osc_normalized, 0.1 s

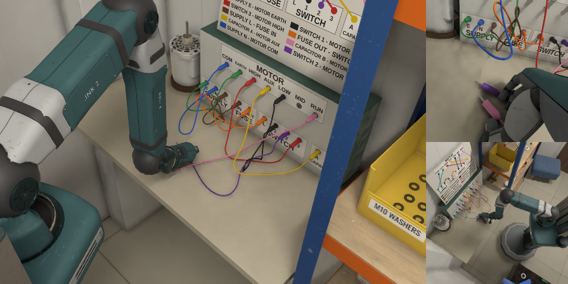R 554 -66 798, 33 34 -88, 72 -69 0, 23, tips 16 20 107, 16 74 108, 7 43 74. Base. Camera -258 -393 1717, 69 19 -70, 27 -96 1

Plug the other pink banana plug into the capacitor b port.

[0.002, 0.003, 0.000, 0.000, 0.000, 0.000, 0.51, 0.000, 0.000, 0.000, 0.000, 0.000, 0.000, 0.000, 0.000, 0.000, 0.000, 0.000, 0.000]
